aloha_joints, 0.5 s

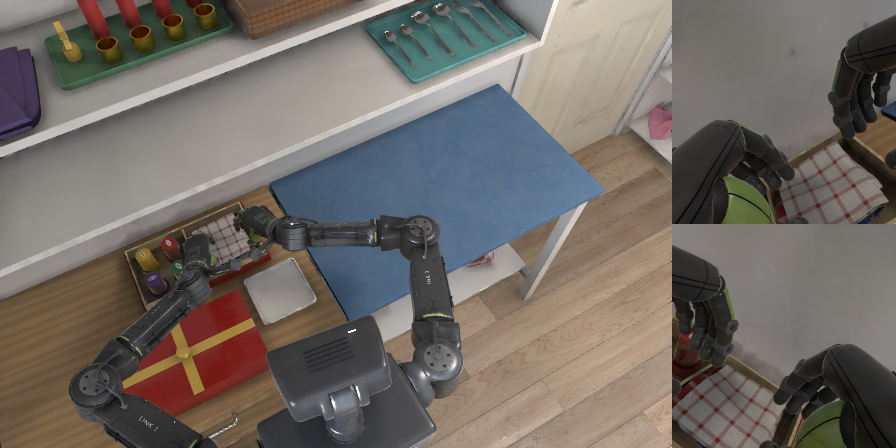R joints 85 31 -89 92 38 -47 73, 633 -28 953, 31 29 -90, 91 17 37, 33, tips 15 23 124, 21 71 125, 4 70 125, -12 71 121, -27 73 109. L joints 99 34 -108 96 36 -42 90, 629 67 951, 32 -27 -91, -93 10 -36, 32, tips 15 -23 124, 21 -71 125, 4 -71 126, -12 -71 121, -28 -73 109. Torso joints 363. Base. Camera -190 92 2206, 49 -23 -84, -48 -88 -4
[1.724, 0.599, -1.888, 1.684, 0.631, -0.726, 1.579, 0.33, 0.015, -0.023, 0.124, 0.021, -0.071, 0.125, 0.004, -0.071, 0.126, -0.012, -0.071, 0.121, -0.028, -0.073, 0.109, 1.481, 0.539, -1.546, 1.613, 0.655, -0.813, 1.278, 0.34, 0.015, 0.023, 0.124, 0.021, 0.071, 0.125, 0.004, 0.070, 0.125, -0.012, 0.071, 0.121, -0.027, 0.073, 0.109, 0.363, 0.000, 0.000, 0.000]

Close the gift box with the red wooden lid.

[1.837, 0.614, -1.909, 1.724, 0.856, -0.735, 1.472, 0.34, 0.015, -0.024, 0.124, 0.021, -0.071, 0.126, 0.004, -0.071, 0.126, -0.012, -0.071, 0.121, -0.028, -0.072, 0.109, 1.561, 0.559, -1.528, 1.674, 0.811, -0.921, 1.248, 0.34, 0.015, 0.022, 0.125, 0.021, 0.071, 0.125, 0.004, 0.070, 0.125, -0.012, 0.071, 0.121, -0.027, 0.073, 0.109, 0.371, 0.000, 0.000, 0.000]
